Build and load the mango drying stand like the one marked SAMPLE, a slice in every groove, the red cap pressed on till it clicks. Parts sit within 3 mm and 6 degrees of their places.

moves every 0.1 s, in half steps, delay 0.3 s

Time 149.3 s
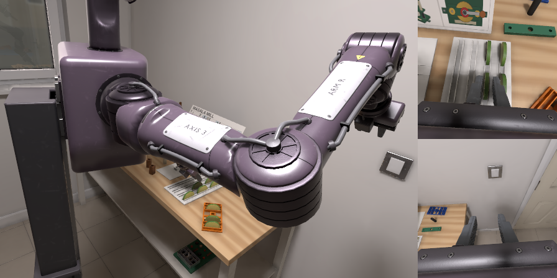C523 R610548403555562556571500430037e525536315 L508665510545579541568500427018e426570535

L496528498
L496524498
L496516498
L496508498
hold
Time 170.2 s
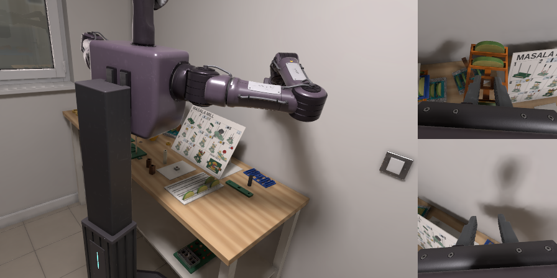C523 R587569554519562576597500476037e575541428 L462600640552579533554500416023e370532567

L489496537501484502500
L489494537500484500500
L489496537500484500500
L487496536502486499500
L487496536502486499500
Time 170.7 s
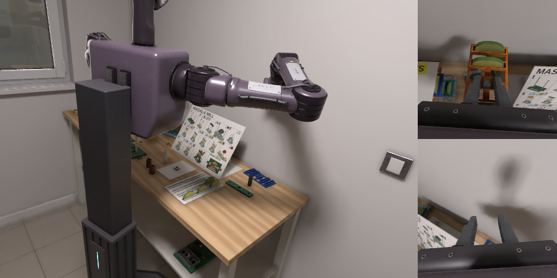C523 R587569554519562576597500476037e575541428 L459600651546579540566500425023e375533570

L487496536500484500500e536496513
L490498534500484500500e539496514
L490500531502484499500e536500513
L490508524500484500500e533506511
L491514519500486500500
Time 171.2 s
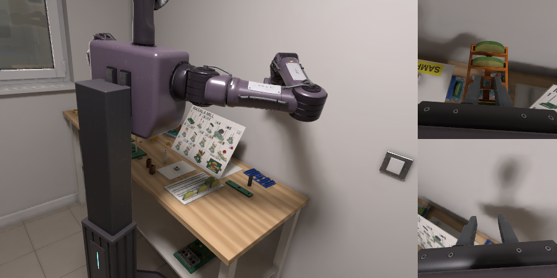C523 R587569554519562576597500476037e575541428 L457600663540579546576500435023e381532572

L493518510503486500500
L495520503503488500500
L497512500500492500500
L498508497
hold
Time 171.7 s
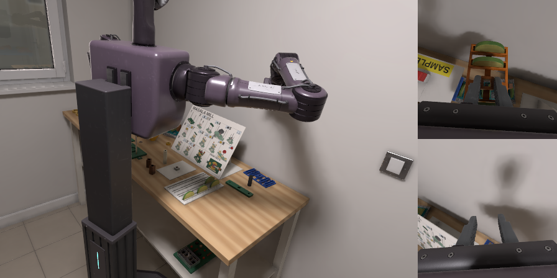C523 R587569554519562576597500476037e575541428 L455604670532579553585500448023e387534574

hold
hold
hold
hold
hold
L499496498
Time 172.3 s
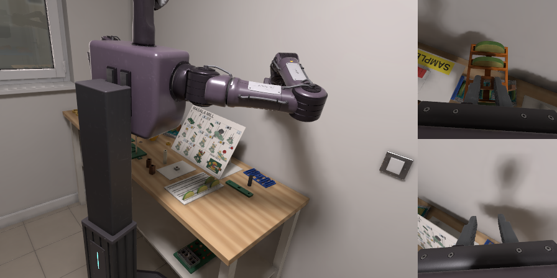C523 R587569554519562576597500476037e575541428 L455606670531579553586500450023e387535574

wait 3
L503498493
L507498490
L517496486
L526496481
L534498478500498500500
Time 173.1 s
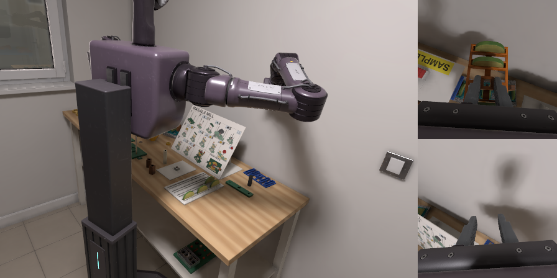C523 R587569554519562576597500476037e575541428 L455606670531579553586500450023e387535574

L539498475
L539500475
L534504478502500499500
L523512484e521504505
L512520489e521504505
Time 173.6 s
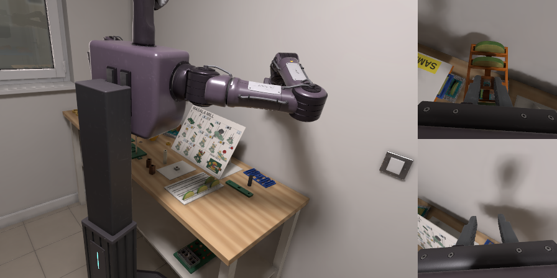C523 R587569554519562576597500476037e575541428 L464605665530579553587500451023e390535575

L505524494
L499528496
L498526497
L498520497
L498520497
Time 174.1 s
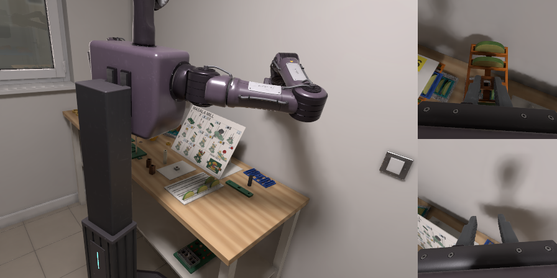C523 R587569554519562576597500476037e575541428 L469611662530579554587500451023e393536576

L498524497
L498534497
L499540498
L499544498
L498544497
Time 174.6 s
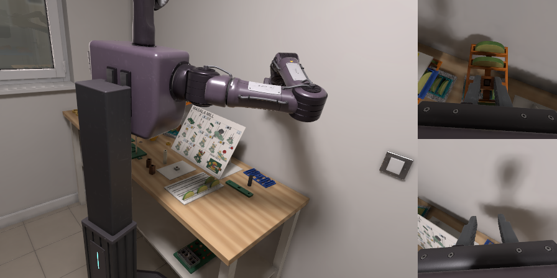C523 R587569554519562576597500476037e575541428 L469618662531579554587500451023e394540576

L498546497
L498546497e530520504
L499546496e528522502
L499544496
L498546497
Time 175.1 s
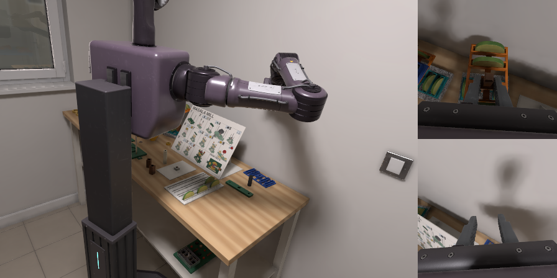C523 R587569554519562576597500476037e575541428 L469633662530579554587500451023e398547576

L498546497
L498544497
L498540497
L498532497
L498524497
